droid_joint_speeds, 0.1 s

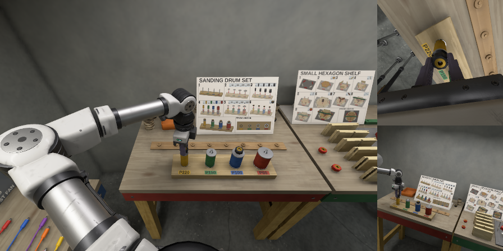R joints -60 103 92 114 79 83 -130, 686 17 131, -1 0 -100, 97 -24 -1, 29. Torso joints 674. Base. Head 0 41. Camera 254 0 633, 75 0 -66, 0 -100 0

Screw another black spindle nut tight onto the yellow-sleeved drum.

[0.00, -0.11, -0.07, 0.00, 0.07, 0.09, 1.92, 1.00, 0.000, 0.000, 0.000, 0.00, 0.00, 0.00]
